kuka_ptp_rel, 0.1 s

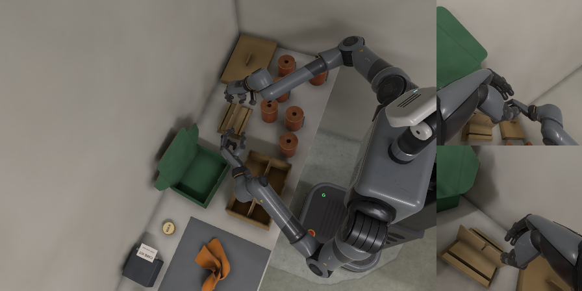R joints 42 56 -57 99 34 -54 58, 659 -200 140, 5 3 -100, 100 6 5, 26, tips 17 25 123, 25 68 124, 6 68 125, -13 40 66. L joints 4 19 -19 116 73 -30 42, 558 0 278, 4 -100 2, -100 -4 -6, 26, tips 17 -25 123, 25 -68 125, 6 -68 125, -13 -40 66. Torso joints 722. Base. Camera 255 445 1468, 27 -29 -92, -91 -39 -14

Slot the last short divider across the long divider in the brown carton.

R: PTP_REL {A1 -0.39, A2 -0.42, A3 -0.21, A4 -0.54, A5 -0.63, A6 0.50, A7 0.14}
R: GRIP(26.7)
L: GRIP(26.1)
